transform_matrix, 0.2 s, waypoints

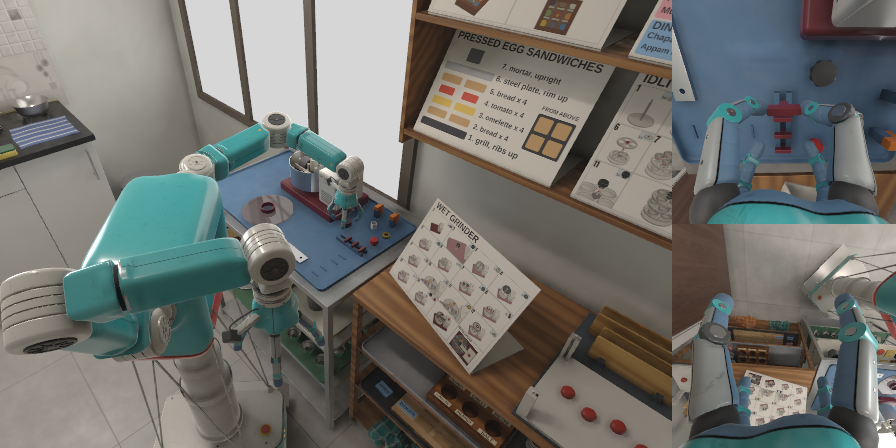R 315 -367 395, 0 0 -100, 0 100 0, 126, tips 0 -73 123, 72 0 123, 0 72 123, -72 0 123. L 490 353 107, -8 11 -99, 13 99 10, 61, tips 0 31 123, 31 0 123, 0 -43 123, -42 0 123. Base. Camera 384 -833 1035, 5 78 -63, 100 -7 0
right matrix: -1.000 -0.002 -0.003 0.315 -0.002 1.000 0.000 -0.367 0.003 0.000 -1.000 0.395; gripper: 0.126; thumb: 0.000 -0.073 0.123; index: 0.072 0.000 0.123; middle: 0.000 0.072 0.123; ring: -0.072 0.000 0.123
left matrix: -0.989 0.127 -0.077 0.490 0.118 0.987 0.107 0.353 0.089 0.097 -0.991 0.107; gripper: 0.061; thumb: 0.000 0.031 0.123; index: 0.031 0.000 0.123; middle: 0.000 -0.043 0.123; ring: -0.042 0.000 0.123
base: 0.000 0.000 0.000

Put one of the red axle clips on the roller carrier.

right matrix: -1.000 -0.002 -0.002 0.315 -0.002 1.000 0.000 -0.367 0.002 0.000 -1.000 0.395
left matrix: -0.989 0.126 -0.080 0.473 0.118 0.987 0.107 0.376 0.092 0.096 -0.991 0.161; gripper: 0.059; thumb: 0.000 0.029 0.123; index: 0.028 0.000 0.122; ring: -0.043 0.000 0.123
